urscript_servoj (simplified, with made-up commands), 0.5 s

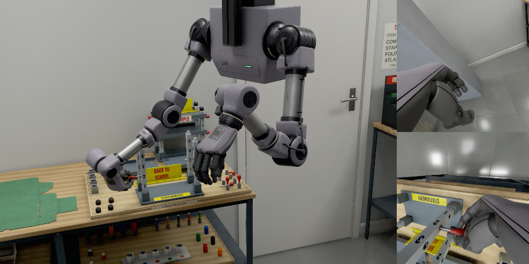R joints 28 4 37 -13 -103 -37, 337 -387 979, -84 -50 -21, 10 23 -97, 12, tips 14 33 125, 22 61 125, 5 59 125, -12 43 56, -28 40 51. L joints 13 12 127 11 -102 7, 480 310 1250, 0 0 -100, -100 0 0, 38, tips 15 -21 124, 23 -73 125, 5 -73 125, -13 -74 122, -34 -74 109. Torso joints 726. Base. Camera 1204 1177 1738, -59 -75 -31, -78 63 -4
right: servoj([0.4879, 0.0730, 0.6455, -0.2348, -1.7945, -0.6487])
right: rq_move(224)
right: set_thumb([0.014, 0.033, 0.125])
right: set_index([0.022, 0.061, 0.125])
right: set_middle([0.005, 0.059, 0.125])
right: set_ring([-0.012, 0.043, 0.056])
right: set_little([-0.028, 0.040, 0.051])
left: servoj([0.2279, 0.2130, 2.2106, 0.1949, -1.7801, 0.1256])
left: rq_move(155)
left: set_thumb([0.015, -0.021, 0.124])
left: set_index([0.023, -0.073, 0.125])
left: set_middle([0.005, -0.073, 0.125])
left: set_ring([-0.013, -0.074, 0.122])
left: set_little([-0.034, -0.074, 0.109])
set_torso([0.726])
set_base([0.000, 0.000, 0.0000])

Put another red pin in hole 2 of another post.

right: servoj([0.4285, 0.0657, 0.7458, -0.2369, -1.8361, -0.6503])
right: rq_move(255)
right: set_thumb([0.016, 0.048, 0.120])
right: set_index([0.021, 0.052, 0.123])
right: set_middle([0.005, 0.053, 0.123])
right: set_little([-0.028, 0.040, 0.050])
left: set_thumb([0.015, -0.020, 0.124])
left: set_ring([-0.014, -0.074, 0.122])
